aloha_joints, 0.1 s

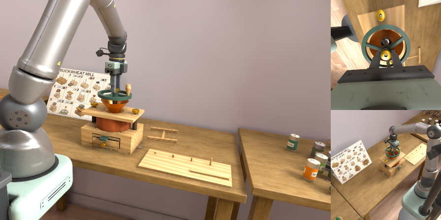R joints 57 20 57 108 -19 62 103, 479 -78 259, -1 0 -100, 100 -10 -1, 31. Torso joints 518. Base. Camera -475 -470 499, 94 16 -30, 20 -98 10
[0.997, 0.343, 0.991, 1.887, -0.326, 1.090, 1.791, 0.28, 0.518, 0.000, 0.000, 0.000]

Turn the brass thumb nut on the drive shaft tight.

[0.996, 0.343, 0.987, 1.886, -0.322, 1.089, 1.806, 0.19, 0.518, 0.000, 0.000, 0.000]
